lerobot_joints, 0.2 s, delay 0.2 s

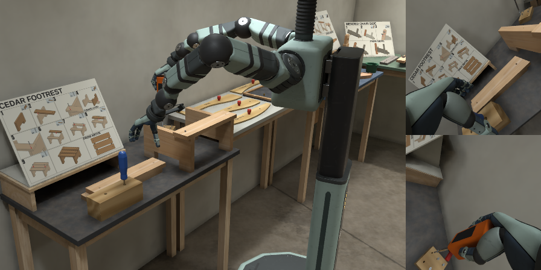R joints 105 16 45 52 28 -16 -50, 711 -166 247, 1 1 -100, 96 28 1, 36, tips 11 15 104, 18 63 106, 4 64 105, -10 64 102. L joints 141 58 11 113 20 10 -59, 495 343 217, 1 1 -100, -98 17 -1, 81, tips 12 11 103, 18 -89 104, 3 -89 105, -11 -90 102. Torso joints 806. Base. Camera -245 1576 832, 36 -85 -38, -92 -40 2
{"right_j1.pos": 105.0, "right_j2.pos": 15.5, "right_j3.pos": 44.5, "right_j4.pos": 52.3, "right_j5.pos": 28.0, "right_j6.pos": -15.9, "right_j7.pos": -50.3, "right_grip.pos": 45, "right_thumb_x.pos": 10.9, "right_thumb_y.pos": 15.0, "right_thumb_z.pos": 104.2, "right_index_x.pos": 18.2, "right_index_y.pos": 63.0, "right_index_z.pos": 105.5, "right_middle_x.pos": 3.5, "right_middle_y.pos": 63.9, "right_middle_z.pos": 105.4, "right_ring_x.pos": -10.0, "right_ring_y.pos": 64.4, "right_ring_z.pos": 102.4, "left_j1.pos": 140.9, "left_j2.pos": 58.2, "left_j3.pos": 11.4, "left_j4.pos": 113.2, "left_j5.pos": 19.9, "left_j6.pos": 9.8, "left_j7.pos": -58.7, "left_grip.pos": 100, "left_thumb_x.pos": 12.4, "left_thumb_y.pos": 10.9, "left_thumb_z.pos": 103.1, "left_index_x.pos": 18.2, "left_index_y.pos": -89.1, "left_index_z.pos": 104.0, "left_middle_x.pos": 3.0, "left_middle_y.pos": -89.4, "left_middle_z.pos": 105.1, "left_ring_x.pos": -10.9, "left_ring_y.pos": -89.9, "left_ring_z.pos": 102.2, "t1.pos": 806.2, "forward.pos": 0.0, "left.pos": 0.0, "turn_left.pos": 0.0}

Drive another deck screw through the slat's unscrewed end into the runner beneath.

{"right_j1.pos": 108.8, "right_j2.pos": 18.6, "right_j3.pos": 44.7, "right_j4.pos": 59.3, "right_j5.pos": 28.1, "right_j6.pos": -14.8, "right_j7.pos": -51.1, "right_grip.pos": 26, "right_thumb_x.pos": 13.0, "right_thumb_y.pos": 51.0, "right_thumb_z.pos": 91.3, "right_index_x.pos": 17.3, "right_index_y.pos": 42.1, "right_index_z.pos": 99.6, "right_middle_x.pos": 3.7, "right_middle_y.pos": 52.8, "right_middle_z.pos": 102.3, "right_ring_x.pos": -9.5, "right_ring_y.pos": 58.1, "right_ring_z.pos": 101.4, "left_j1.pos": 141.2, "left_j2.pos": 58.3, "left_j3.pos": 11.3, "left_j4.pos": 113.5, "left_j5.pos": 20.0, "left_j6.pos": 10.0, "left_j7.pos": -58.7, "left_grip.pos": 100, "left_thumb_x.pos": 12.2, "left_thumb_y.pos": 10.9, "left_thumb_z.pos": 103.2, "left_index_x.pos": 18.2, "left_index_y.pos": -89.0, "left_index_z.pos": 104.0, "left_middle_x.pos": 3.1, "left_middle_y.pos": -89.6, "left_middle_z.pos": 105.1, "left_ring_x.pos": -10.8, "left_ring_y.pos": -89.9, "left_ring_z.pos": 102.2, "t1.pos": 806.4, "forward.pos": 0.0, "left.pos": 0.0, "turn_left.pos": 0.0}
